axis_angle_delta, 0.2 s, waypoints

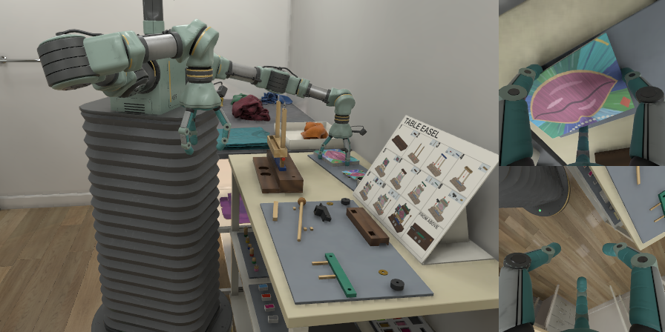R 318 -346 281, 0 0 -100, 71 -71 0, 72, tips 0 -44 147, 38 22 146, -38 22 146. L 594 476 23, 0 0 -100, 57 -82 1, 130, tips 0 70 149, 66 -34 148, -66 -34 148. Base. Camera 694 -1255 571, -25 91 -33, 96 28 2

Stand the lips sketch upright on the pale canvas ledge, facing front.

right position: 0.0 0.0 0.0; gripper: 7.2; thumb: 0.0 0.0 0.0; index: 0.0 0.0 0.0; middle: 0.0 0.0 0.0
left position: 0.0 0.1 -0.1; rotation: 0.77 0.63 0.10 0.3; gripper: 11.5; thumb: 0.0 -3.2 0.2; index: -5.5 2.3 -0.3; middle: 5.4 2.3 -0.2
base: 0.0 0.0 0.0
